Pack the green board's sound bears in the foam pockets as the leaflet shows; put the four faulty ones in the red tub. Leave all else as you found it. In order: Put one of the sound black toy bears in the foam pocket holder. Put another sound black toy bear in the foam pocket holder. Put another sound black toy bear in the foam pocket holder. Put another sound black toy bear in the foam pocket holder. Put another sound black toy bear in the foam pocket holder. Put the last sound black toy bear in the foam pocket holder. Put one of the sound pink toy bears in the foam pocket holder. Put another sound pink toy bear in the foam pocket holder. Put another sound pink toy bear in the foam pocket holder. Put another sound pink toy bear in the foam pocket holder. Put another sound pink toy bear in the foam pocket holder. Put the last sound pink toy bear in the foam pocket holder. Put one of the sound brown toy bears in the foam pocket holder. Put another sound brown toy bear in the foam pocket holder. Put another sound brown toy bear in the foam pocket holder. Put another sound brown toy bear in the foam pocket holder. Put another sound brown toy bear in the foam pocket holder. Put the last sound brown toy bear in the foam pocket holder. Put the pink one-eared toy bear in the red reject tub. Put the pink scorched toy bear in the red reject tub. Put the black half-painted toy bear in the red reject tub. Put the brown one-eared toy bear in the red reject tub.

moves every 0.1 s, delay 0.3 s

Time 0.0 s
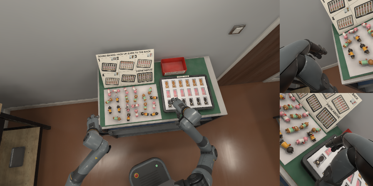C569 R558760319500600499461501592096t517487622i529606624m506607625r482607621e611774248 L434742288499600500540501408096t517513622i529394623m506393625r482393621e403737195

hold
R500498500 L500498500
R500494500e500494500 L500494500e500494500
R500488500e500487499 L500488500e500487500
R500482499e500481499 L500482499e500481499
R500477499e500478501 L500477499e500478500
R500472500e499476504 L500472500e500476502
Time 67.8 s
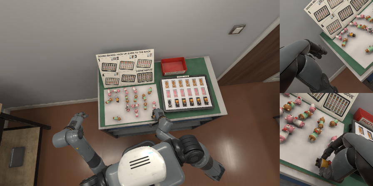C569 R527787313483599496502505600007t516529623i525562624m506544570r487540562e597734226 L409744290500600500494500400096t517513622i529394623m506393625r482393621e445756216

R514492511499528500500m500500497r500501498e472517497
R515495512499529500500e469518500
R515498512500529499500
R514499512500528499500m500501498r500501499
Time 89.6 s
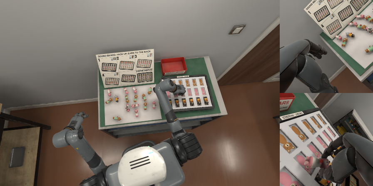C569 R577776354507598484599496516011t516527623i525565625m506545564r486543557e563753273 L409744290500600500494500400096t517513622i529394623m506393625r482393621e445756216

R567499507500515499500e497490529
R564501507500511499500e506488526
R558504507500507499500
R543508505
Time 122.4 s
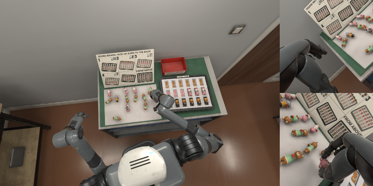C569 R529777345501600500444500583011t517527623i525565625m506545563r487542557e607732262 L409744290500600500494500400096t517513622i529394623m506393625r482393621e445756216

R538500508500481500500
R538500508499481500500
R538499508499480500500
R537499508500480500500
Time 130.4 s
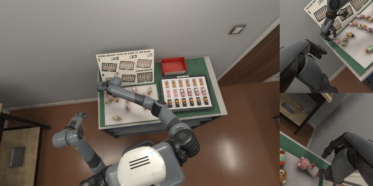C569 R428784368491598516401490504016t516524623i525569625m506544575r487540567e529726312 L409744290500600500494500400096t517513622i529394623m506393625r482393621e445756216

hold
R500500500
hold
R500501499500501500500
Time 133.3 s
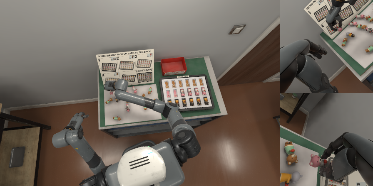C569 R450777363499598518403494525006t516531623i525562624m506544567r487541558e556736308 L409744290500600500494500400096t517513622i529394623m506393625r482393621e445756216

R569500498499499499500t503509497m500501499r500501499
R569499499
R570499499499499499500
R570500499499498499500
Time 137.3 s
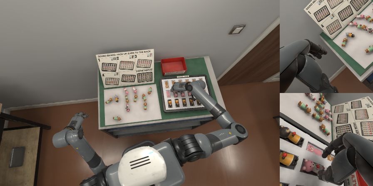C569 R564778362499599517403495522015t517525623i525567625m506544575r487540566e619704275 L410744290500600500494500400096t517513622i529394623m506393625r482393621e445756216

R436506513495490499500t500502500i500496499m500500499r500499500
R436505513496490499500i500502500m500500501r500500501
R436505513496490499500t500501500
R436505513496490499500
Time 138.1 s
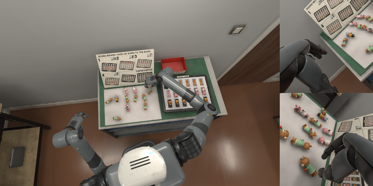C569 R511781373499600502400499496011t517527624i525565625m506544575r487540567e586721309 L409744290500600500494500400096t517513622i529394623m506393625r482393621e445756216

R477502504501499500500
R489501502
hold
hold
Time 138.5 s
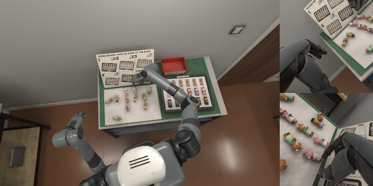C569 R491783377501600499401500489011t517527624i525566625m506544575r487540567e570723316 L409744290500600500494500400096t517513622i529394623m506393625r482393621e445756216

hold
R499500497498500504500
R497501495496500509500
R497502494495500511500
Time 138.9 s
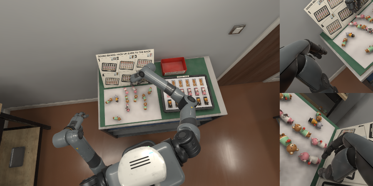C569 R490784378500600500401500489011t517527624i525566625m506544575r487540567e569723316 L409744290500600500494500400096t517513622i529394623m506393625r482393621e445756216

R498502494495500512500
R498502494495500513500
R497504493495501512500
R497508495497500507500
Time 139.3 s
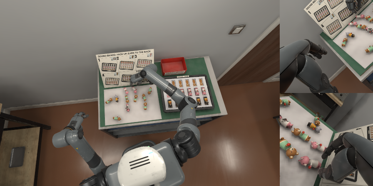C569 R488784375488599494401487489011t517527624i525566625m506544575r487540567e570726314 L409744290500600500494500400096t517513622i529394623m506393625r482393621e445756216

R499513498
R498513500
R497512499
R496506498
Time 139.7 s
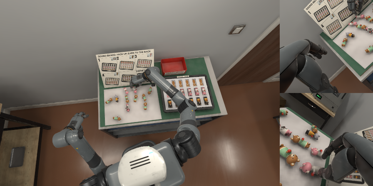C569 R487786373474596489404473490011t517527624i525566625m506544575r487540567e569729312 L409744290500600500494500400096t517513622i529394623m506393625r482393621e445756216

R496501497
R494498497
R492497497
R491497496
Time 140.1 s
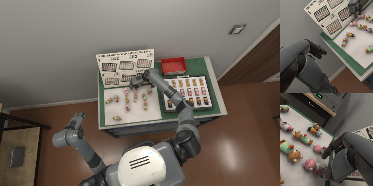C569 R485790373475596489404474490011t517527624i525566625m506544575r487540567e567729312 L409744290500600500494500400096t517513622i529394623m506393625r482393621e445756216

R492498496
R492499496
R491500496
R491500496
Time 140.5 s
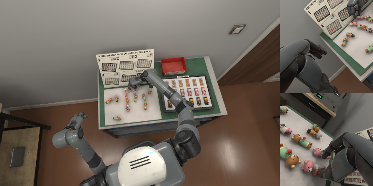C569 R482789371475596489404474490011t517527624i525566625m506544575r487540567e566730311 L409744290500600500494500400096t517513622i529394623m506393625r482393621e445756216

R491499496
R493495497
R496492499500500499500t500497500i500503501
R502490505502500495500e505491507
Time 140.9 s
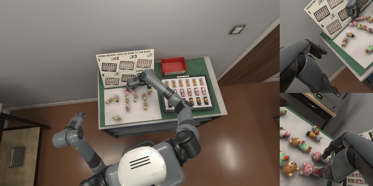C569 R479789370475596489404474490012t517527624i525566625m506544575r487540567e565730311 L409744290500600500494500400096t517513622i529394623m506393625r482393621e445756216

R506489511504500491500t500497500i500503500
R507490513506500487500
R507491512506500486500
R506492511505500488500
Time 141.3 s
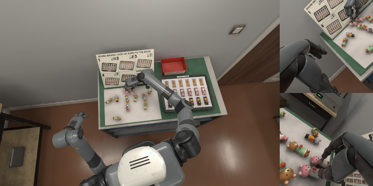C569 R478786371480598491403479490015t517524624i525568625m506544575r487540567e566727314 L409744290500600500494500400096t517513622i529394623m506393625r482393621e445756216

R505493510504500492500
R504496506502500496500
hold
hold
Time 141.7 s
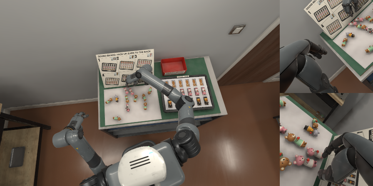C569 R481782376498600499401498489017t517523624i526569625m506544575r487540567e565722318 L409744290500600500494500400096t517513622i529394623m506393625r482393621e445756216

hold
R499501493t500498500i500502500
R500501486500499500500
R501502475500496500500
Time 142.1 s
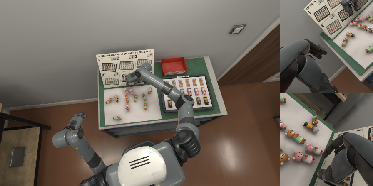C569 R482781377500600500401500489017t517523624i526569625m506544575r487540567e565722318 L409744290500600500494500400096t517513622i529394623m506393625r482393621e445756216

R501504467500494500500
R501511469500495500500
R500517478500496500500
R500520489
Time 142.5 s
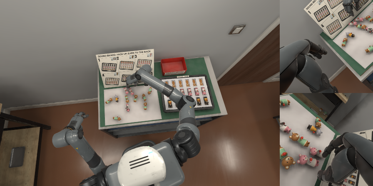C569 R482782369500600500401500485019t517522624i526571625m506544575r487540567e571724315 L409744290500600500494500400096t517513622i529394623m506393625r482393621e445756216

R499520497t500504500i500498500
R500517500t500506500i499495500
R500512499
Rt500499500i499495500
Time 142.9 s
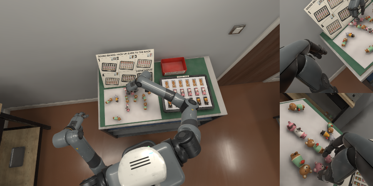C569 R483789362500600500402500480019t517522624i526571625m506544575r487540567e571727312 L409744290500600500494500400096t517513622i529394623m506393625r482393621e445756216

R500501500t500499500i500499500
Rt501505499i500497499m500500499r500500499
Rt501509498i499493498m500500497r500500497
R500499500
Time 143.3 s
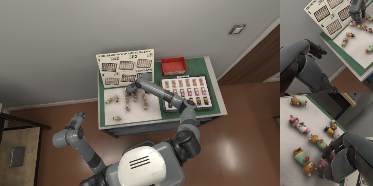C569 R482793361500600500402500480014t516525624i525566625m506544575r487540567e570728311 L409744290500600500494500400096t517513622i529394623m506393625r482393621e445756216

R500491500m500500497r500500497
R502480500i499493498m500500497r500500497
R510466499500501500500t501507499m500500497r500500497
R522460497500502500500i499492498m500500497r500500497
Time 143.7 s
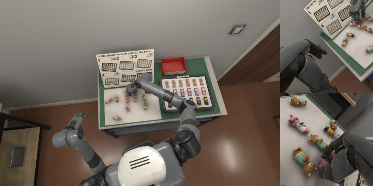C569 R482793361500600500402500480011t516527623i525566625m506544573r487540564e571728312 L409744290500600500494500400096t517513622i529394623m506393625r482393621e445756216

R540470496500506500500t501508499m500500497r500500497
R555485495499509500500t502509498i499491498m500500497
R563495494499511500500t502510497i499490497m500500497r500501497e551482474
R564497493499511500500t502511498i499489497m500500497
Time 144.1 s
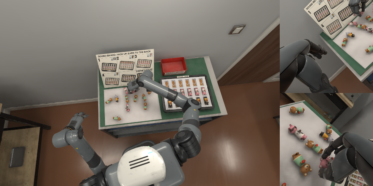C569 R489779361500600501401500483011t516527623i525565625m506544569r487541561e583723310 L409744290500600500494500400096t517513622i529394623m506393625r482393621e445756216

R563498494499511500500
R562499494499512500500m500501498r500501499
R562499494500512499500
R562499494500511499500
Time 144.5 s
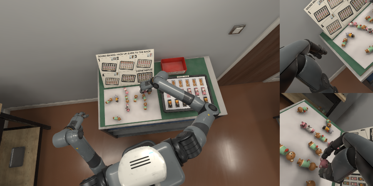C569 R515776358500600500400500499011t516527623i525565625m506544565r487541557e604715297 L410744290500600500494500400096t517513622i529394623m506393625r482393621e445756216

R557501495499508500500
R548505495499505500500
R534508497
R520509499
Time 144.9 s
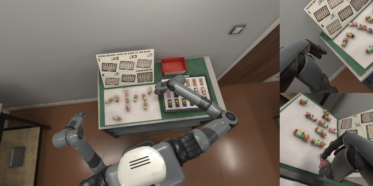C569 R542775356500600500401500516011t516527624i525565625m506545563r486542557e617703283 L409744290500600500494500400096t517513622i529394623m506393625r482393621e445756216

R509506500
hold
R500500499500500499500
R500500499
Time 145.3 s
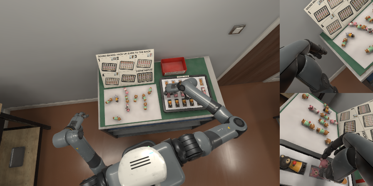C569 R555779355499600500402499519011t516527624i525565625m506545563r486542557e619702279 L409744290500600500494500400096t517513622i529394623m506393625r482393621e445756216

hold
R500501500
R501506500500499500500
R502512499500498500500t503511497r500501500
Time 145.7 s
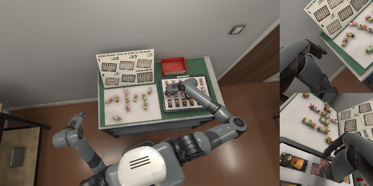C569 R555779354500600500402500519011t516527624i525565625m506545563r486542557e619701279 L409744290500600500494500400096t517513622i529394623m506393625r482393621e445756216

R502514499500498500500
R501514499t502508498i499492498
R500509500500499500500t501503499i500497499r500499500
R500505500t500499500i500501500
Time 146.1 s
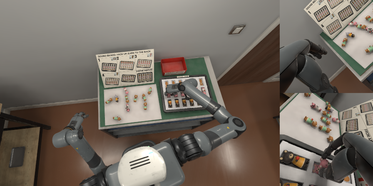C569 R556782354500600500401500517011t516528624i525565625m506545563r486543557e618704279 L409744290500600500494500400096t517513622i529394623m506393625r482393621e445756216

Rt500499500i500501500
Rt500498500i500502500
R500500500t500498500i500502500
Rt500494500i500505500m500500502r500500502
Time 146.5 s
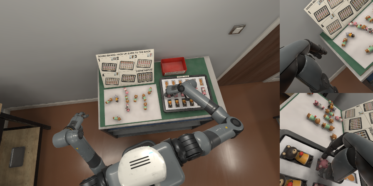C569 R556786354500600500401500516013t516526624i525566625m506545563r487542557e617706280 L409744290500600500494500400096t517513622i529394623m506393625r482393621e445756216

Rt501495500m500499505r500499505
Rm500498507r500499505
R500498500m500499507r500499506
R500491500m500500506r500499505
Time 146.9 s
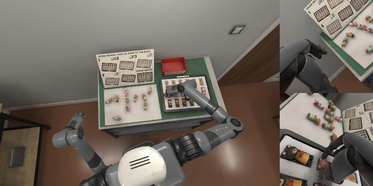C569 R556786354500600500401500516019t516522624i526570625m506545565r487542558e617706280 L409744290500600500494500400096t517513622i529394623m506393625r482393621e445756216

R497484500t501504500i500497500m500501504r500499504
R484479501t500506500i499495500
R469479502500498500500i499495500m500500501r500500501
R455489504500496500500t500501500i500498500
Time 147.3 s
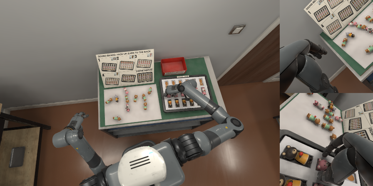C569 R556783354500600500401500516021t517520624i526572625m506543573r487540565e618704280 L409744290500600500494500400096t517513622i529394623m506393625r482393621e445756216

R445501505500494500500t500505499i499495499m500500499r500500499
R440507506500493501500t500501500i500499500m500500501r500500501
R441507506500493501500t500502499i500497499m500500501r500500501
R448506504500494500500t501505499i500494498m500500498r500500499
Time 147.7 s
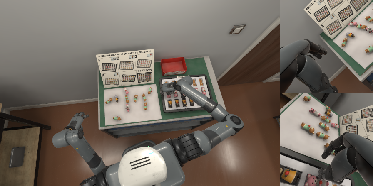C569 R541777355500600500401501512014t517525624i525567625m506544575r487540566e613708287 L409744290500600500494500400096t517513622i529394623m506393625r482393621e445756216

R455505503501496500500t500500501i500501500m500500499r500501500
R467504502501498501500t500498501m500500501r500501500
R480502501m500500501r500500501
R491501500t500499500
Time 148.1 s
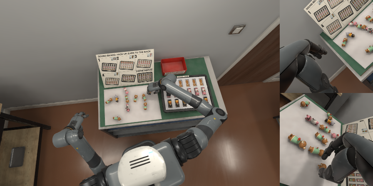C569 R517781358501600499400501502006t517530623i525561623m506544574r487540566e600718298 L409744290500600500494500400096t517513622i529394623m506393625r482393621e445756216

R498500500500500500500
R501500500
hold
R500501499
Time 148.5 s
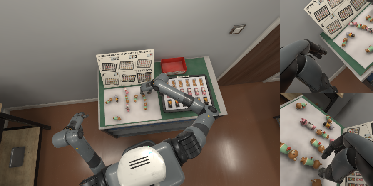C569 R509781358500600500400500501011t517527624i525565625m506544575r487540567e597720300 L409744290500600500494500400096t517513622i529394623m506393625r482393621e445756216

R498503494501500498500
R495506488502500496500
R492509481502500494500
R491511479502501493500
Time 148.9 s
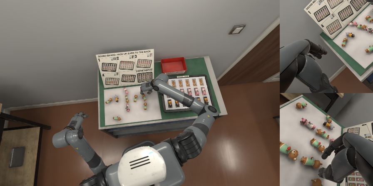C569 R509782357501600500400501501011t517527624i525565625m506544575r487540567e597721300 L409744290500600500494500400096t517513622i529394623m506393625r482393621e445756216

R493512486501501495500
R497513495
R501514500
R504512501
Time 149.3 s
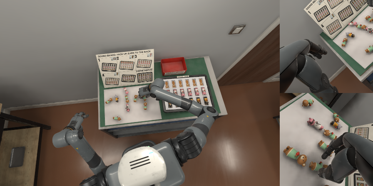C569 R506787350510599502400510502011t517527624i525565625m506544575r487540567e596723299 L409744290500600500494500400096t517513622i529394623m506393625r482393621e445756216

R505506501
R505501501
R506497502
R508497502
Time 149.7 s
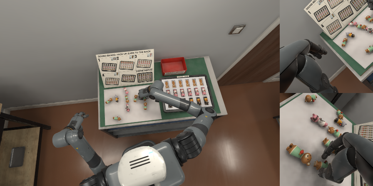C569 R508791351510599502401510502011t517527624i525565625m506544575r487540567e596724298 L409744290500600500494500400096t517513622i529394623m506393625r482393621e445756216

R509498503
R509499503
R510499503
R511500503
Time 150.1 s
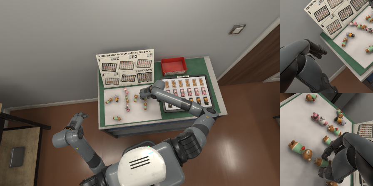C569 R511790351510599502400510502011t517527624i525566625m506544575r487540567e598722298 L409744290500600500494500400096t517513622i529394623m506393625r482393621e445756216

R510501503
R508499502
R506495501
R504490502t500497500i500503500
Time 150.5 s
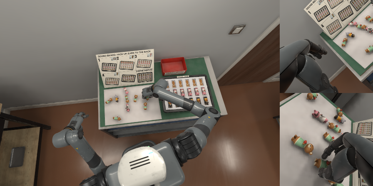C569 R515790353510599502400510502011t517527624i525566625m506544575r487540567e600721297 L409744290500600500494500400096t517513622i529394623m506393625r482393621e445756216

R500485509499500504500t500496500
R495483516498500507500i500503500
R495486516498500507500
R496490511499500505500
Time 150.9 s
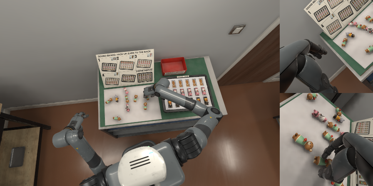C569 R516786354508600502400508502015t517525624i525568625m506544575r487540567e601719297 L409744290500600500494500400096t517513622i529394623m506393625r482393621e445756216

R497495506
R499498502500500501500
hold
hold
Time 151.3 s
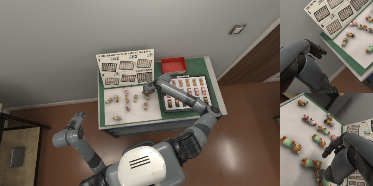C569 R514782360500600500400500502017t517523624i526569625m506544575r487540567e599719299 L409744290500600500494500400096t517513622i529394623m506393625r482393621e445756216

hold
hold
R498505492500498500500
R496510485500496500500
R496514483500496500500
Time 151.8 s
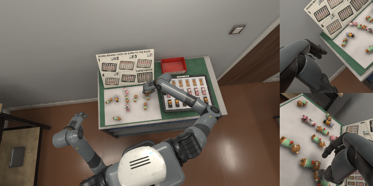C569 R514782360500600500400500502017t517523624i526569625m506544575r487540567e599719299 L409744290500600500494500400096t517513622i529394623m506393625r482393621e445756216

R497515487500497500500
R498518492500498500500
R499520497t500504500i500498500
R500516500t500506500i500496500
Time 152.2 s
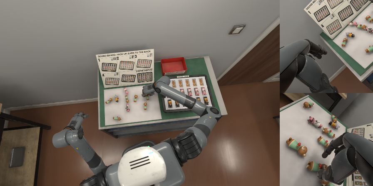C569 R513787354500600500400500497017t517523624i526569625m506544575r487540567e599721297 L409744290500600500494500400096t517513622i529394623m506393625r482393621e445756216

R500511500t500506500
R500505500t500499500i500496500
Ri500496500
Rt500499500i500501500
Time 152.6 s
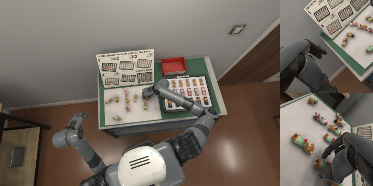C569 R513794353500600500400500496010t517528624i525566625m506544575r487540567e598723297 L409744290500600500494500400096t517513622i529394623m506393625r482393621e445756216

R500500500t500506499i500498499r500500499
R500498500t501511498i500494498m500500497r500500497
R500489499t500502500i500499500m500500501r500499500
R502477500t501501500i500498500m500500501r500500501e508487503
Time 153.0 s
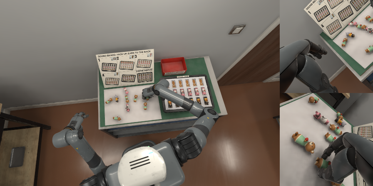C569 R513794353500600500400500496010t517528624i525564624m506544575r487540567e598723297 L409744290500600500494500400096t517513622i529394623m506393625r482393621e445756216

R512465503500504500500t501505499i500494499m500500499r500500499
R524459507500510500500t501509497i499490497m500500497r500500497
R534471510499517500500i499491497m500500497r500500497
R539487511499524500500t501510498i499490497m500500497r500500497
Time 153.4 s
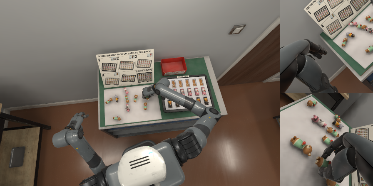C569 R515785354500600500400500498008t517529624i525564625m506544574r487540566e601718297 L409744290500600500494500400096t517513622i529394623m506393625r482393621e445756216

R536497511499528500500t502510498m500500497r500500497
R531499509500528500500m500500497r500500497
R528500508500528500500m500500497r500500497
R526500508500528500500
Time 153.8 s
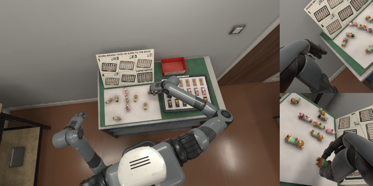C569 R530777358500600500405500530007t516530623i525563624m506544570r487540562e612709289 L410744290500600500494500400096t517513622i529394623m506393625r482393621e445756216

R526499508500528500500m500500497r500501498
R526499508500528500500
R527500508500529499500m500500497r500501498
R527500508500529499500
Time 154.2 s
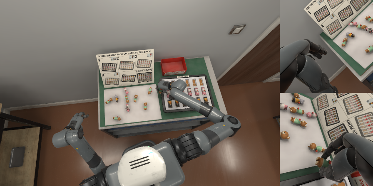C569 R541777361499600500425500566007t516530623i525563625m506544567r487540559e616708280 L409744290500600500494500400096t517513622i529394623m506393625r482393621e445756216

R526500508500528499500
R526500508500528500500t503510498m500501499r500502499
R527500508500529500500
R527501508500529499500
